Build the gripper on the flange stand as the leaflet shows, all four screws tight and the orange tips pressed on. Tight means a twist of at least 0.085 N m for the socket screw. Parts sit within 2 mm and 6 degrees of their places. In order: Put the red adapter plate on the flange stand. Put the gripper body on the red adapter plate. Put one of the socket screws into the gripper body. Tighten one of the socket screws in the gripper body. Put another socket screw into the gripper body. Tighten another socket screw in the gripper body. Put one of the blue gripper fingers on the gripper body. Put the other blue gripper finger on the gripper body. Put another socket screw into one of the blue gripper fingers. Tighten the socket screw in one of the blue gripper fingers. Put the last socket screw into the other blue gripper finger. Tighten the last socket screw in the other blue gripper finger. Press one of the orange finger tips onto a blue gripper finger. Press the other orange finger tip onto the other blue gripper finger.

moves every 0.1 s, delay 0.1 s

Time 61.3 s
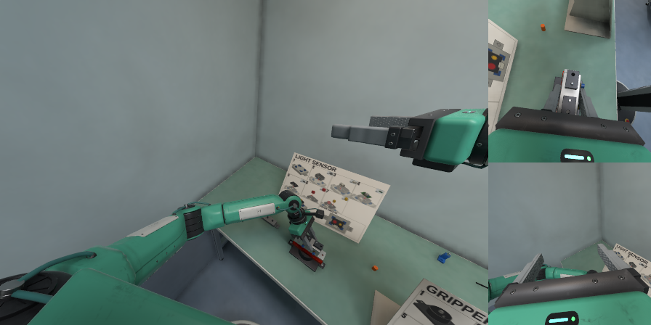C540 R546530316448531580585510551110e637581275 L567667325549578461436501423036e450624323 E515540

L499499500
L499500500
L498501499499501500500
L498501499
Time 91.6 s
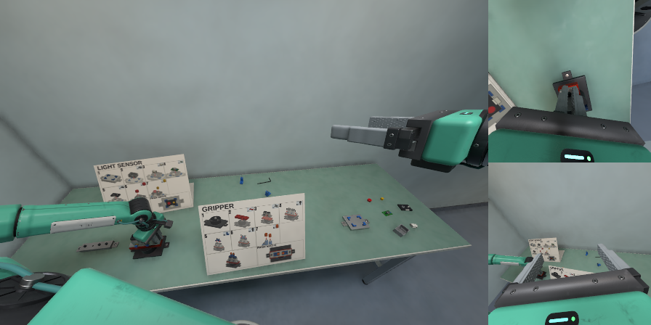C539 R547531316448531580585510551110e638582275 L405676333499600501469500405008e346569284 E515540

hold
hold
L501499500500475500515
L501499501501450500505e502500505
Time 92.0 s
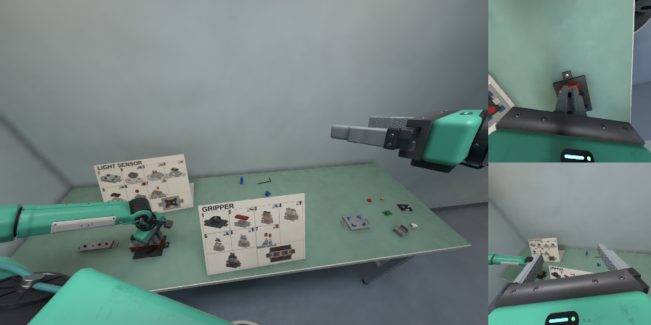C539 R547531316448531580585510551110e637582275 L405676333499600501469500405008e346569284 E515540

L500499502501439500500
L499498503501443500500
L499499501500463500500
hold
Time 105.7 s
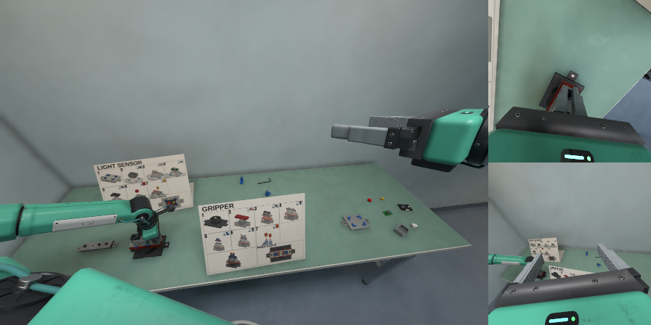C539 R547531316448531580585510551110e638582275 L405676334499600501533501406009e346569284 E515540

L500499495499557500500
L500499496499536500500
L500499498500514500500
hold
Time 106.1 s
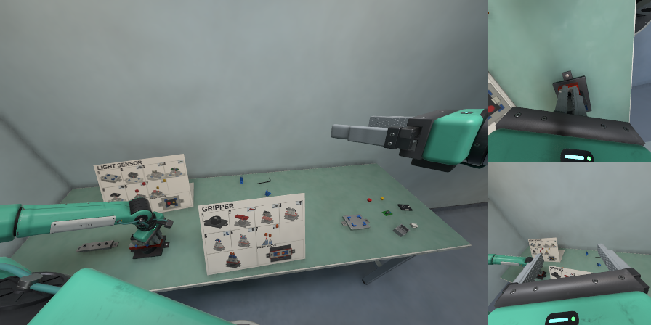C539 R547531316448531580585510551110e637582275 L405676333499600501469500405008e346569284 E515540

hold
L501499500500475501515
L501499502500450501505
L500498502501439500500
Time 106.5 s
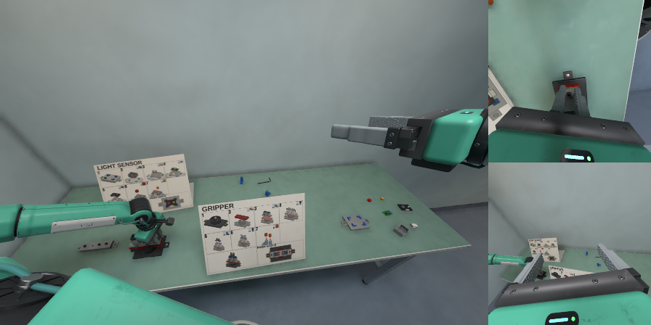C539 R547531316448531580585510551110e638582275 L405676333498600501491500400023e346569284 E515540

L499498502501443500500e500498502
L499499501501463500500
hold
hold
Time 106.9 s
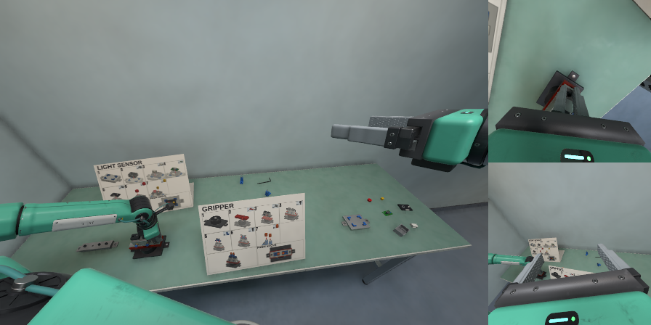C539 R547531316448531580585510551110e638582275 L405676335499600501554501416014e346569284 E515540

hold
L501499499500500500500
L501498499500504500486
L501498497500525500500
L501499496500547500500
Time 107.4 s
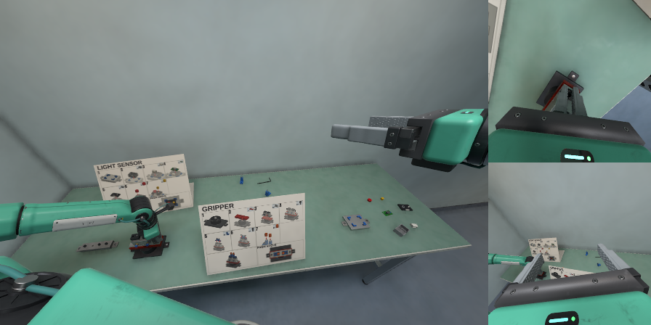C539 R547531316448531580585510551110e638582275 L405675334499600500549501413009e346569284 E515540

L501499495499559500500
L500499495499557500500
L500499497499537500500
L500499498500514500500
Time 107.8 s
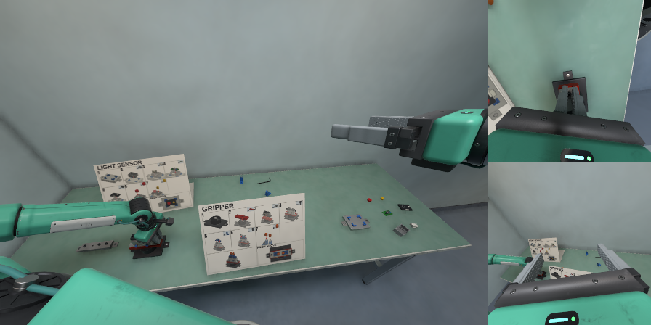C539 R547531316448531580585510551110e637582275 L405676333499600501473501404009e346569284 E515540

hold
hold
L501499500500475500514
L501499502500450500505
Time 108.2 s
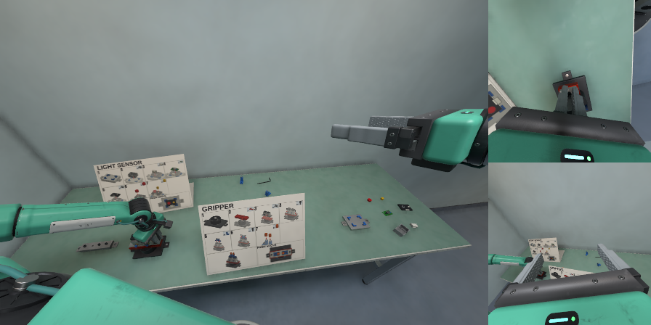C539 R547531316448531580585510551110e637582275 L405676333499600501471501404009e346568284 E515540

L500499502501439500500
L500499502501443501500
L500498501500464501500
L500499500500486500500
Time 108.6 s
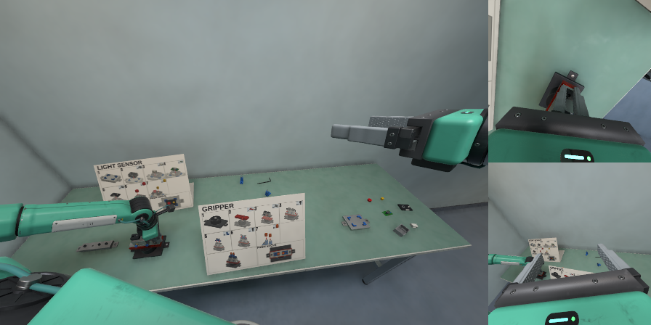C539 R547531316448531580585510551110e638582275 L405676334498600500550501413014e346569284 E515540

hold
hold
hold
hold
L501498497500525500486
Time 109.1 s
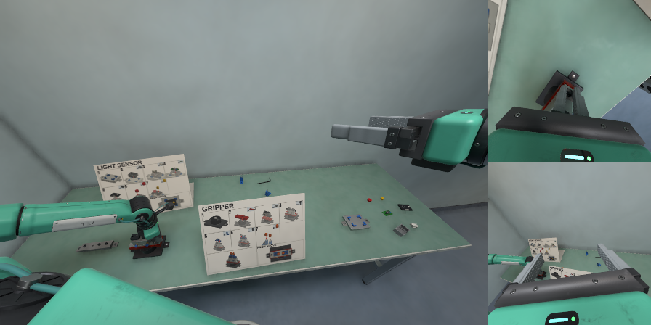C539 R547531316448531580585510551110e638582275 L405676335499600500554501416014e346569284 E515540

L502498496500550500500
L501499495499561500500
L501499496499557500500
L500499497499537500500
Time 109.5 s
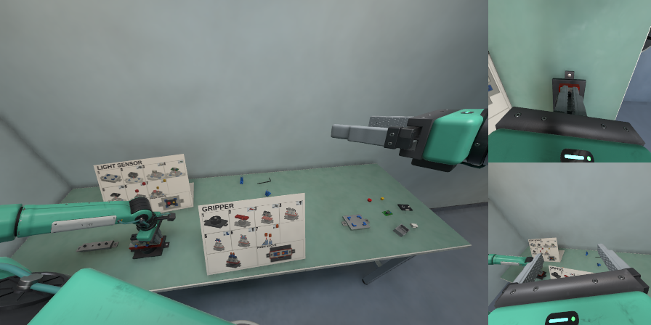C539 R547531316448531580585510551110e638582275 L405676333499600501490501401008e346569284 E515540

hold
L501499498500502500500
hold
hold
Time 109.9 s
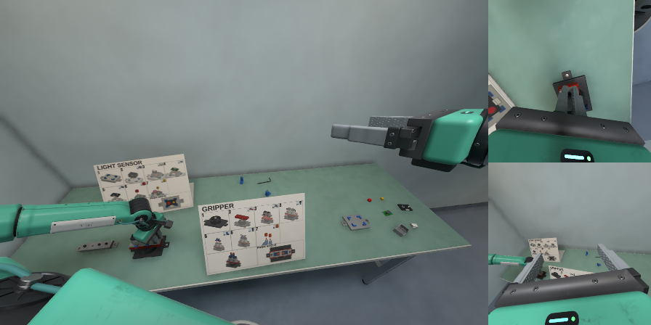C539 R547531316448531580585510551110e638582275 L405676333499600501468500405008e346569284 E515540

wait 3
L501499498
hold
hold
L501499500500475500514
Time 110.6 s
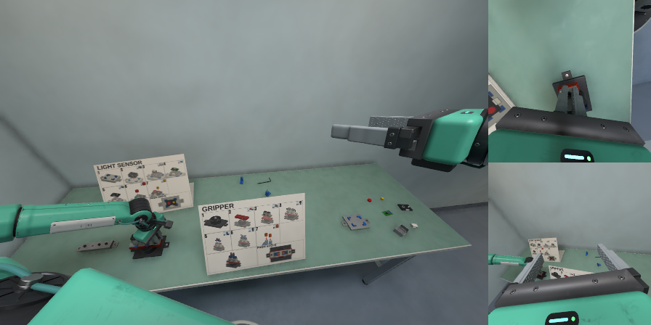C539 R547531316448531580585510551110e638582275 L405676333499600501468500405008e346569284 E515540

L501499501501451500505
L500499502501440500500e502501504
L499499502501443500500
L500498502501463500500
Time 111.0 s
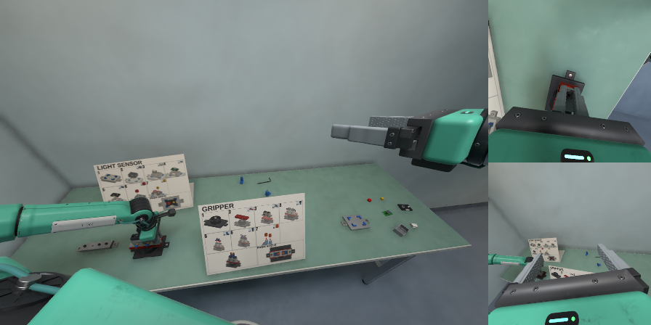C539 R547531316448531580585510551110e637582275 L405676334499600501534501406013e346569284 E515540

L500499500500485500500
hold
hold
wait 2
L501499497500525500486
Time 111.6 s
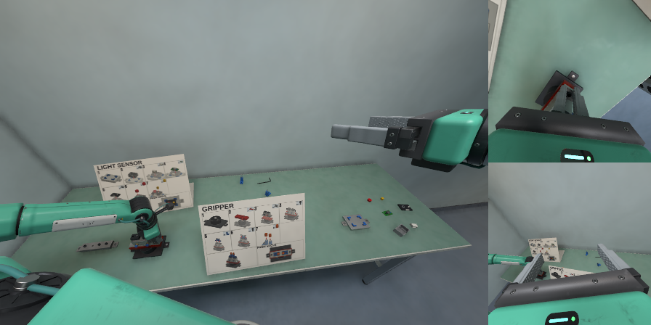C539 R547531316448531580585510551110e638582275 L405676334499600500554501416013e346569284 E515540

L501499495500550500500
L501499495499561500500
L501499496499557500500
L501499497500537500500
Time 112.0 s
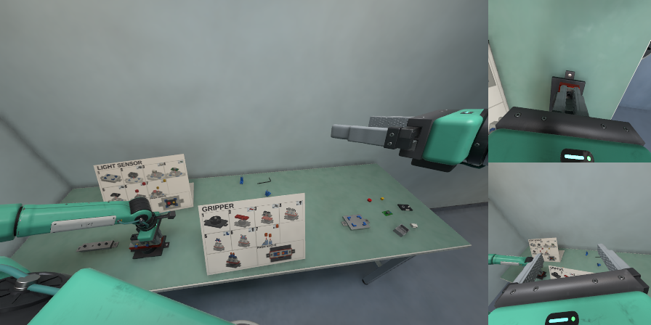C539 R547531316448531580585510551110e638582275 L405676333499600501500501400013e346569284 E515540

hold
hold
hold
hold
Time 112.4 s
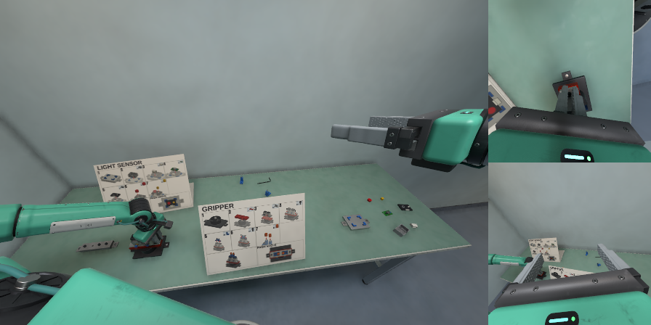C539 R547531316448531580585510551110e638582275 L405676333499600501468501405008e346569284 E515540

hold
L500499500500475500515
L500499502500451500505
L500499503501440500500
L500499503501443501500
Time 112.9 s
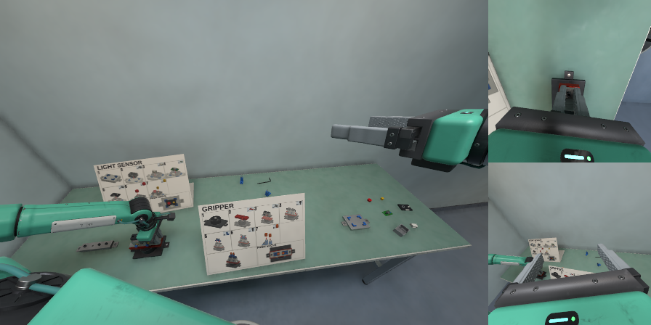C539 R547531316448531580585510551110e638582275 L405676334499600500513500401013e346569284 E515540

L500499501501463501500
L500498500501485500500
hold
hold
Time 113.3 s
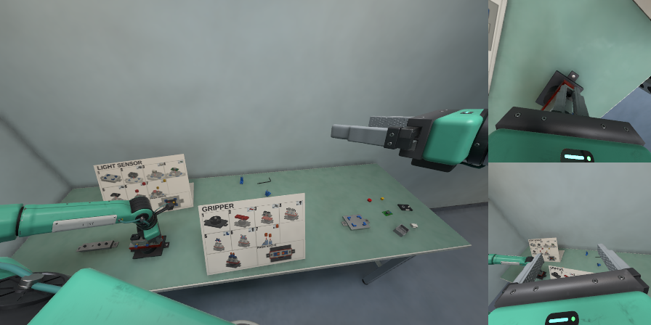C539 R547531316448531580585510551110e637582275 L405676334499600501554501416013e346569284 E515540

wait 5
L500499499
hold
hold
L501499498499525500487
L501499496499550500500
